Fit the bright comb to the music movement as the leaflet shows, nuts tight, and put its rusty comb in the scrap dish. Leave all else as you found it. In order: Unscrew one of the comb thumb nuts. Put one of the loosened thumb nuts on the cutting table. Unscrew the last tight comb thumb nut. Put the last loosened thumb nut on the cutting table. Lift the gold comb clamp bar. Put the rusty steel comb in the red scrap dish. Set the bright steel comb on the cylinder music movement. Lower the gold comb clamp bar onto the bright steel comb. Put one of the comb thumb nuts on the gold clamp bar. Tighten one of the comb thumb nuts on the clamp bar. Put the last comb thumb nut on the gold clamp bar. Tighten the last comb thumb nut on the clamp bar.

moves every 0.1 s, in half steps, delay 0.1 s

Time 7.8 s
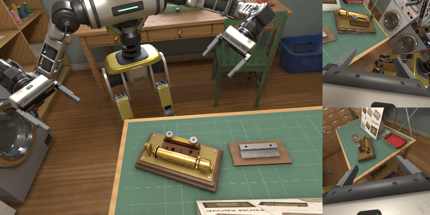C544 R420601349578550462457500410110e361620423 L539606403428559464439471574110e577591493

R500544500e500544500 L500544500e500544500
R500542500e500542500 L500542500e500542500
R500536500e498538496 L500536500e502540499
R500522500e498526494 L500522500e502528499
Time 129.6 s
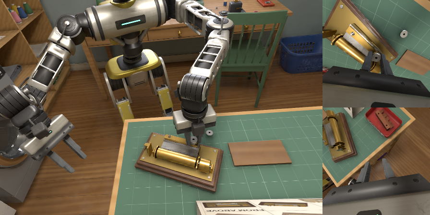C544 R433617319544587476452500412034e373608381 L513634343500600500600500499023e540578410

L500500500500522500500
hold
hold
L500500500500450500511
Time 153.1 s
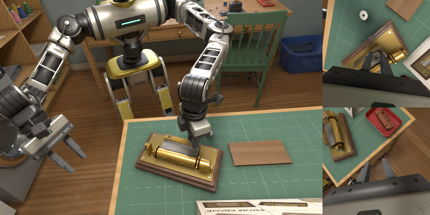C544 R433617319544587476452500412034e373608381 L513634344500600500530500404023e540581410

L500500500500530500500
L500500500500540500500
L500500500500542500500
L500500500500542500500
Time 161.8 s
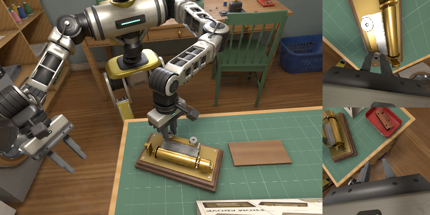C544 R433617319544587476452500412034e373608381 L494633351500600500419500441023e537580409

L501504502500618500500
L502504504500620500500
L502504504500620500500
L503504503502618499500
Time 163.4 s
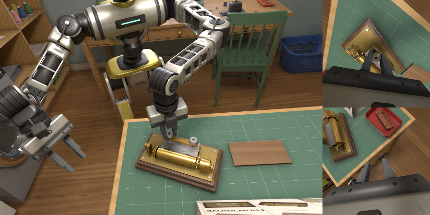C544 R433617319544587476452500412034e373608381 L494633351500600500600500507023e537577409

L502504499500610500500
L502504499500568500500
L502504499500524500500
hold
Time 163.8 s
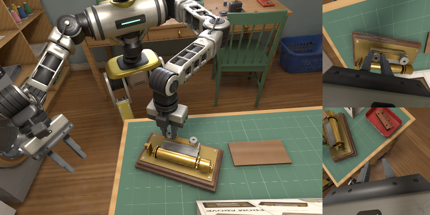C544 R433617319544587476452500412034e373608381 L494633351500600500590500456023e537577409

hold
L500500500
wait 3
L502502499500450500511
L502504499500400500500
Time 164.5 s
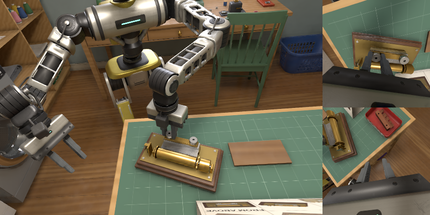C544 R433617319544587476452500412034e373608381 L494633351500600500590500456023e537577409

L502504499500384500500
L500500500500384500500
L500500500500384500500
L500500500500384500500
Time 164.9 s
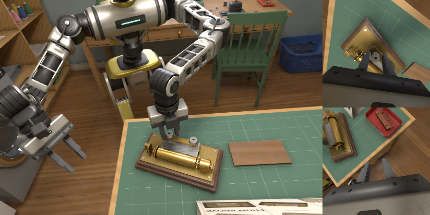C544 R433617319544587476452500412034e373608381 L494634351500600500593500536034e537577409

L500500500500384500500
L500500500500382500500
L500500500500382500500
L498498501500384500500
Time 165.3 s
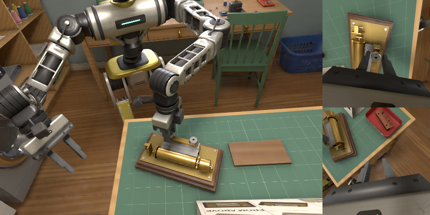C544 R433617319544587476452500412034e373608381 L494634351500600500531500595034e537578409

L498498501500384500500
L500500500500384500500
L500502500500384500500
L500500500500382500500
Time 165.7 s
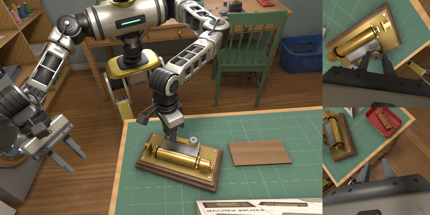C544 R433617319544587476452500412034e373608381 L494633351500600500445500584034e537578409

L500500500500382500500
L500500500500384500500
L500500500500384500500
L500498500500384500500
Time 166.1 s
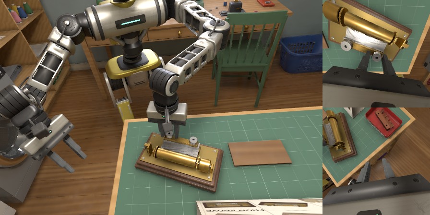C544 R433617319544587476452500412034e373608381 L494633351500600500400500510034e537579409

L500498500500384500500
L500500500500382500500
L500500500500382500500
L500500500500384500500
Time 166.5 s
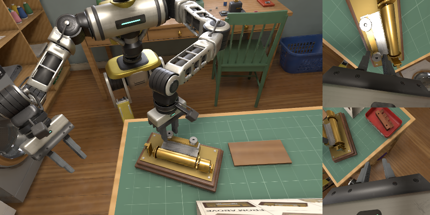C544 R433617319544587476452500412034e373608381 L494633351500600500439500421034e537579409

L500500500500384500500
L500500500502384499500
L500500500502384499500
L500500500500390500500e497512499
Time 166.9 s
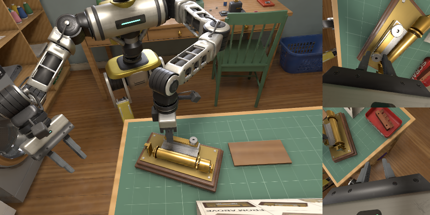C544 R433617319544587476452500412034e373608381 L494633351500600500512500401034e537580409

L500500500500432500500
L500500500500478500500
hold
hold
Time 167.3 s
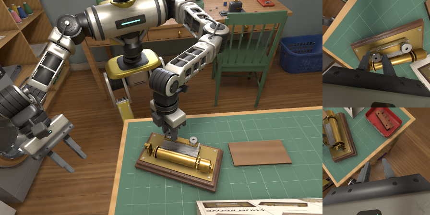C544 R433617319544587476452500412034e373608381 L494633351500600500560500420034e537581409

L500500500500550500479
L500500500500600500500
L500500500500616500500
L500500500500616500500
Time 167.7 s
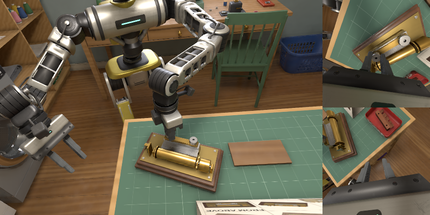C544 R433617319544587476452500412034e373608381 L494633351500600500527500404023e537581409

L500500500500616500500
L501500502500616500500
L501500502500618500500
L501500502500618500500
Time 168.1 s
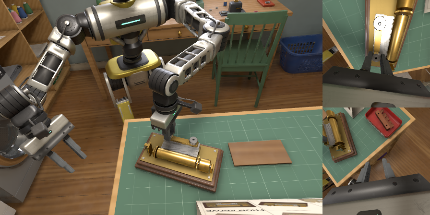C544 R433617319544587476452500412034e373608381 L494633351500600500433500425023e537579409

L501500502500616500500
L501500502500616500500
L502500504500618500500
L502500504502618499500
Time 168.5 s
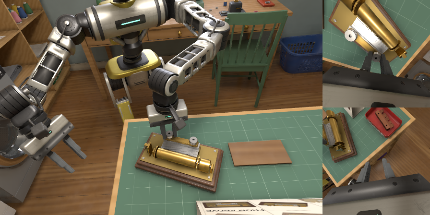C544 R433617319544587476452500412034e373608381 L494633351500600500400500494023e537579409

L503500503502616499500
L503500503500616500500
L503500503502616499500
L503500503502616499500
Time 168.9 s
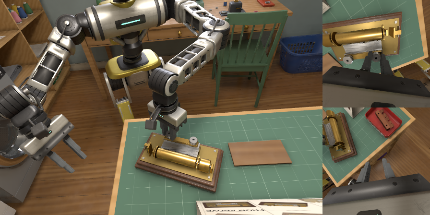C544 R433617319544587476452500412034e373608381 L494633351500600500442500581023e537578409

L503500503500616500500
L505500502500618500500
L504500500500618500500
L504500500499616498500
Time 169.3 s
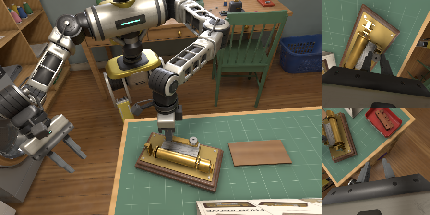C544 R433617319544587476452500412034e373608381 L494633351499600500527500596023e537578409

L504500500499616498500
L504500500500616500500
L504500500500616500500
L504500498499616498500
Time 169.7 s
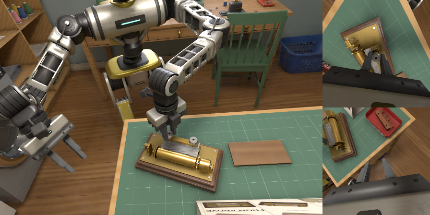C544 R433617319544587476452500412034e373608381 L494633351500600500592500539023e537577409

L504500498500616500500
L502500499500608500500
L502500499500568500500
L502500499500524500500
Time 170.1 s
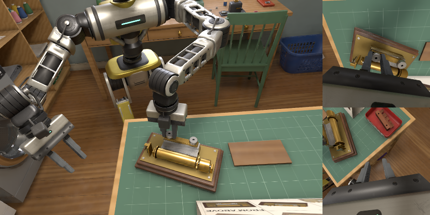C544 R433617319544587476452500412034e373608381 L494633351500600501592500460023e537577409

hold
hold
L502500499500450500511
L502500499500400500500
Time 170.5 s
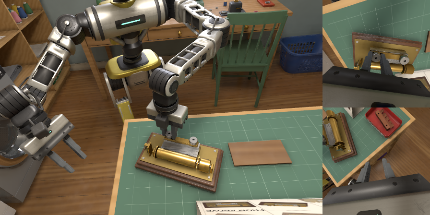C544 R433617319544587476452500412034e373608381 L494633351500600501592500460023e537577409

L500500500500384500500
L498500501500382500500
L500500500500382500500
L500500500500384500500
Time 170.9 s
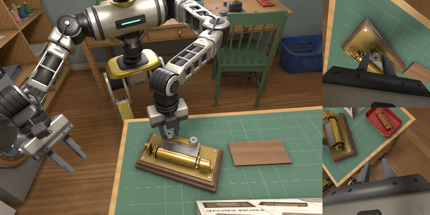C544 R433617319544587476452500412034e373608381 L494633351500600500593500536034e537577409

L500500500500384500500
L500500500500384500500
L500500500500382500500
L500500500500382500500
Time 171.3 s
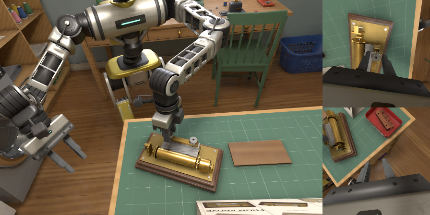C544 R433617319544587476452500412034e373608381 L494633351500600500520500598034e537577409

L500500500500384500500
L500500500500384500500
L500500500500384500500
L500500500500384500500
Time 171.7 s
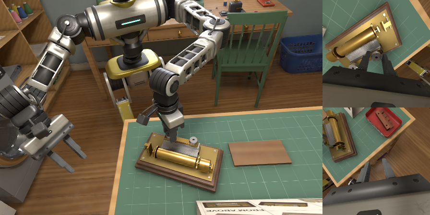C544 R433617319544587476452500412034e373608381 L494633351500600500436500577034e537578409

L500500500500384500500
L500500500502382499500e495510498
L500500500502382499500
L500500500500384500500
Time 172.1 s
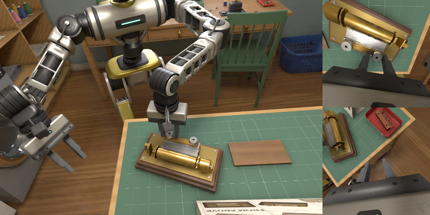C544 R433617319544587476452500412034e373608381 L494633351500600501400500498034e537579409

L500500500499384498500
L500500500500384500500
L498500501500384500500
L500500500500382500500
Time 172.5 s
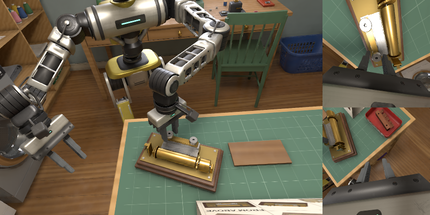C544 R433617319544587476452500412034e373608381 L494633351500600500438500421034e537580409

L500500500500382500500
L500500500500384500500
L500500500500384500500
L500500500500392500500
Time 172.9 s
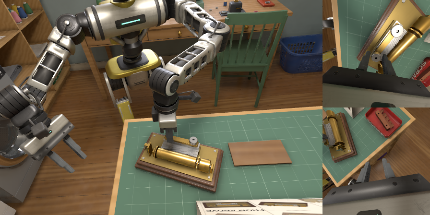C544 R433617319544587476452500412034e373608381 L494633351500600500523500403034e537581409

L500500500500432500500
hold
hold
hold
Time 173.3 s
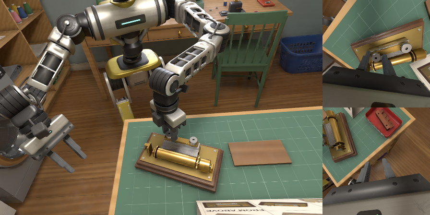C544 R433617319544587476452500412034e373608381 L494633351500600500560500420034e537581409

L500500500500550500479
L500500500500598500500
L500500500500614500500
L500500500500616500500
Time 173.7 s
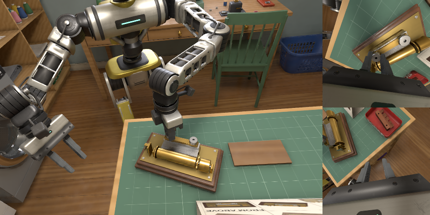C544 R433617319544587476452500412034e373608381 L494633351500600500517500401023e537580409

L500500500500618500500
L501500502500618500500
L501500502500618500500
L501500502500618500500
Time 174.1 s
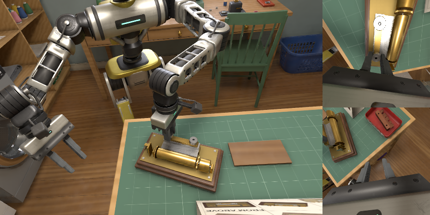C544 R433617319544587476452500412034e373608381 L494633351500600500433500426023e537579409

L501500502500616500500
L501500502500616500500
L502500504500616500500
L502500504500618500500
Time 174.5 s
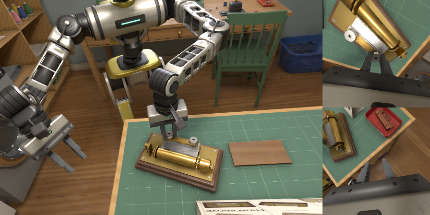C544 R433617319544587476452500412034e373608381 L494633351500600500400500505023e537579409

L503500503500618500500
L503500503500616500500
L503500503500616500500
L503500503500616500500
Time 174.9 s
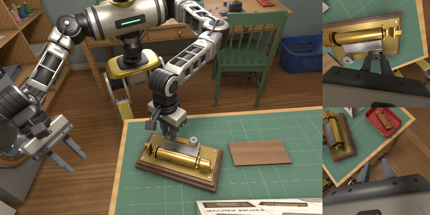C544 R433617319544587476452500412034e373608381 L494633351500600500433500574023e537578409

L503500503500616500500
L505500502500618500500
L504500500500618500500
L504500500500616500500
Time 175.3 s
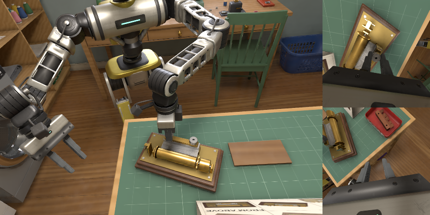C544 R433617319544587476452500412034e373608381 L494633351500600500516500599023e537577409

L504500500500616500500
L504500500500616500500
L504500500500616500500
L504500498500618500500
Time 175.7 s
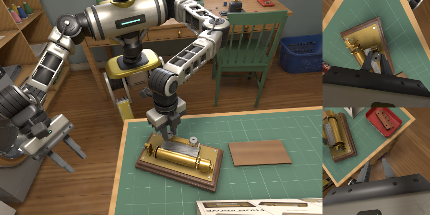C544 R433617319544587476452500412034e373608381 L494633351500600500592500540023e537577409

L504500498500618500500
L502500499500608500500
L502500499500566500500
L502500499500522500500
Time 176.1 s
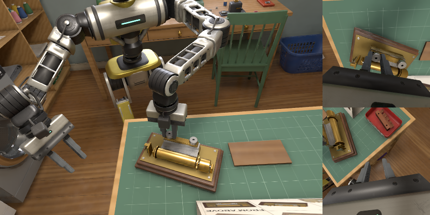C544 R433617319544587476452500412034e373608381 L494633351500600500594500465023e537577409

L502500499500504500500
hold
hold
L502500499500450500511
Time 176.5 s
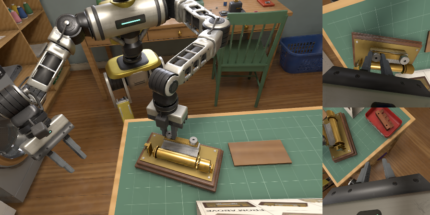C544 R433617319544587476452500412034e373608381 L494633351500600500590500456023e537577409

L502500499500400500500
L502500499500382500500
L498500501500382500500
L498500501500384500500
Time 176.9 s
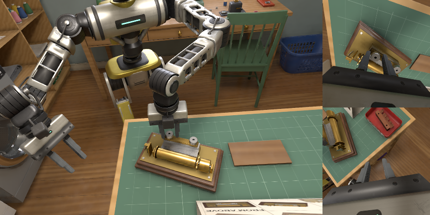C544 R433617319544587476452500412034e373608381 L495633351500600500599500514034e537577409

L500500500500384500500
L500500500500384500500
L500500500500384500500
L500500500500382500500
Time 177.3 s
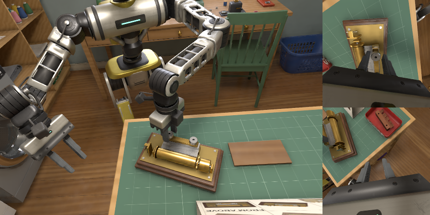C544 R433617319544587476452500412034e373608381 L494633351500600500551500586034e537577409

L500500500500382500500
L500500500500384500500
L500500500500384500500
L500500500500384500500
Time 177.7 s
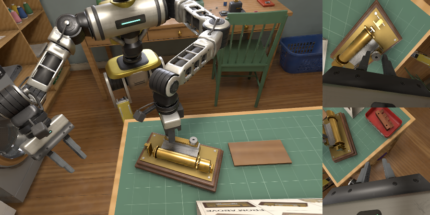C544 R433617319544587476452500412034e373608381 L494633351500600501465499594034e537577409

L500500500499384498500
L500500500499382498500e501508502
L498500501500382500500
L500502500500384500500
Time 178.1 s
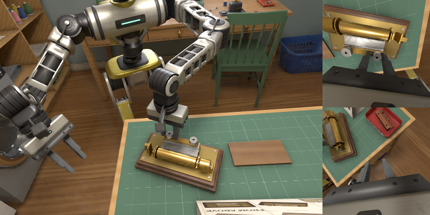C544 R433617319544587476452500412034e373608381 L494633351500600500405500531034e537578409

L500500500500384500500
L500500500500384500500
L500500500500384500500
L500500500500382500500
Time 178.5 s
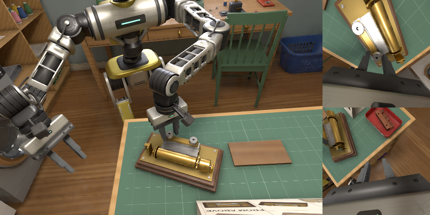C544 R433617319544587476452500412034e373608381 L494634351500600500416500446034e537579409

L500500500500382500500
L500500500500384500500
L500500500500384500500
L500500500500384500500
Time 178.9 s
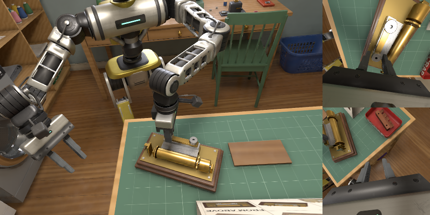C544 R433617319544587476452500412034e373608381 L494633351500600500490500401034e537580409

L500500500502392499500
L500500500502432499500
L500500500500476500500
hold
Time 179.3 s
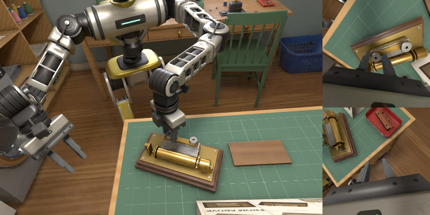C544 R433617319544587476452500412034e373608381 L494633351500600500560500420034e537581409

hold
L500500500500550500479
L500500500500600500500
L500500500500616500500
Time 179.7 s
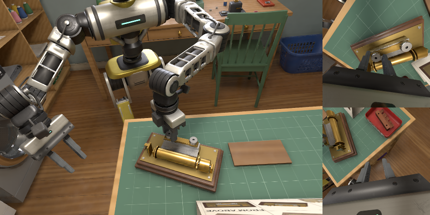C544 R433617319544587476452500412034e373608381 L494633351500600500538500407034e537580409

L500500500500616500500
L500500500500616500500
L501500502500618500500
L501500502500618500500
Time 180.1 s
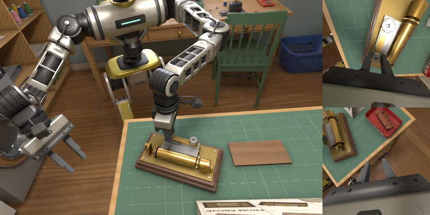C544 R433617319544587476452500412034e373608381 L494634351500600500452500412024e537579409

L501500502500616500500
L501500502500616500500
L501500502500618500500
L502500504500618500500
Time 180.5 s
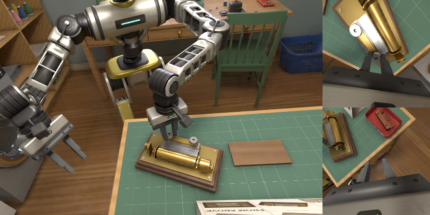C544 R433617319544587476452500412034e373608381 L494634350500600500404500472024e537579409

L502500504500616500500
L503500503502616499500
L503500503502616499500
L503500503502616499500
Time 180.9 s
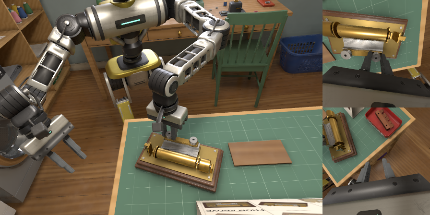C544 R433617319544587476452500412034e373608381 L494634350500600500418500557024e537578409

L503500503500618500500
L505500502500618500500
L505500502500616500500
L504500500499616498500
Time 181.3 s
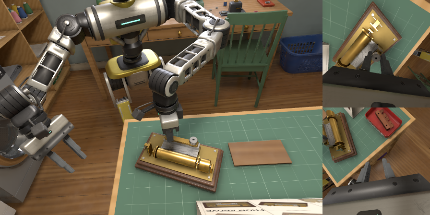C544 R433617319544587476452500412034e373608381 L494634351499600500494500600024e537578409

L504500500499616498500
L504500500499616498500
L504500500499616498500
L504500498500616500500
